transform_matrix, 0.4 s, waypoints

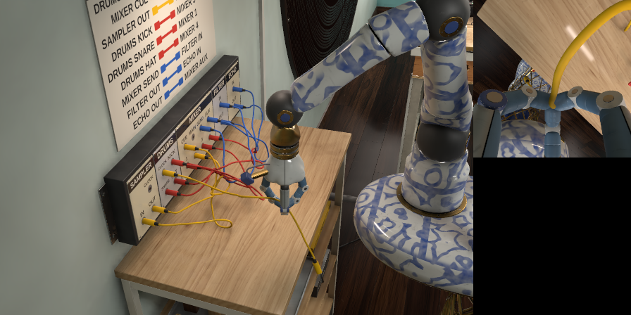R 361 215 147, 0 0 -100, 32 -95 0, 0, tips 0 -8 133, 6 5 133, -7 5 135. Base. Camera 90 1079 896, 33 -76 -56, -93 -37 -5
matrix: 0.948 0.318 0.003 0.361 0.318 -0.948 0.000 0.215 0.003 0.001 -1.000 0.147; gripper: 0.000; thumb: 0.000 -0.008 0.133; index: 0.006 0.005 0.133; middle: -0.007 0.005 0.135
base: 0.000 0.000 0.000

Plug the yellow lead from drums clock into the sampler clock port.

matrix: 0.777 0.629 -0.001 0.385 0.629 -0.777 -0.003 0.182 -0.003 0.002 -1.000 0.197; thumb: 0.000 0.003 0.125; index: -0.007 -0.004 0.122; middle: 0.007 -0.005 0.121
